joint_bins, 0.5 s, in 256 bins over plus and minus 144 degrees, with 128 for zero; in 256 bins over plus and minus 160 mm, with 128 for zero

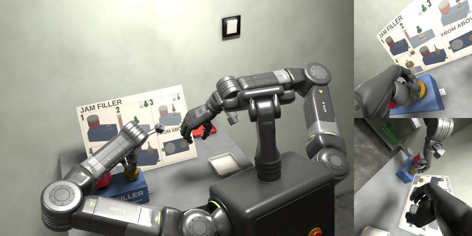R joints 129 34 -90 115 97 -60 8, 441 -7 193, 28 -9 -96, 28 96 -1, 32, tips 15 23 124, 21 71 126, 4 71 125, -13 71 122, -28 73 109. L joints 133 58 -107 122 75 -77 71, 495 232 133, 0 -1 -100, -99 -11 0, 22, tips 15 -29 125, 24 -66 125, 7 -65 125, -10 -43 56, -22 -42 51. Torso joints 171. Base. Camera -511 521 955, 77 -37 -53, -47 -88 -7

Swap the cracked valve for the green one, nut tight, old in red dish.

128 128 128 128 128 128 128 87 128 128 128 128 128 128 128 128 128 128 128 128 128 128 128 128 114 125 121 134 108 167 159 128 144 128 127 114 128 128 113 128 129 130 134 128 130 131 128 128 128 128
